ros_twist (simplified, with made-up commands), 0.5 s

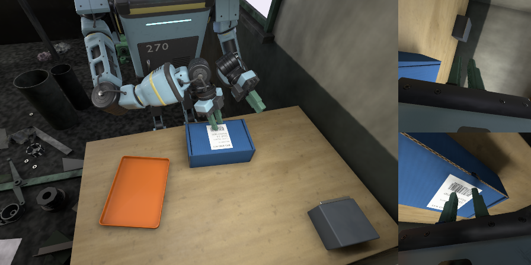R 498 78 956, 33 26 -91, -63 78 0, 28. L 534 216 1030, 93 23 -30, 30 5 95, 13. Base. Camera 907 -151 1483, -58 22 -78, 33 95 3

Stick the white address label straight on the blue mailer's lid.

right_twist: {linear: {x: -0.002, y: 0.000, z: -0.027}, angular: {x: 0.00, y: 0.00, z: 0.00}}
right_gripper: {position: 0.028}
left_twist: {linear: {x: 0.000, y: 0.000, z: 0.000}, angular: {x: 0.00, y: 0.00, z: 0.00}}
left_gripper: {position: 0.013}
cmd_vel: {linear: {x: 0.000, y: 0.000}, angular: {z: 0.000}}
